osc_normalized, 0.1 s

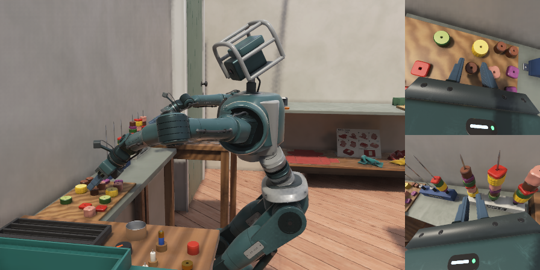R 528 -281 950, 79 35 -50, 41 -91 -1, 16. L 562 288 829, 68 0 -73, 1 -100 1, 38. Base. Camera -26 1418 1264, 17 -96 -21, -99 -17 0

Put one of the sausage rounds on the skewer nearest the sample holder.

[0.000, 0.000, 0.000, 0.000, 0.000, 0.000, 0.70, 0.001, -0.005, -0.033, 0.000, 0.000, 0.000, 0.31, 0.000, 0.000, 0.000]
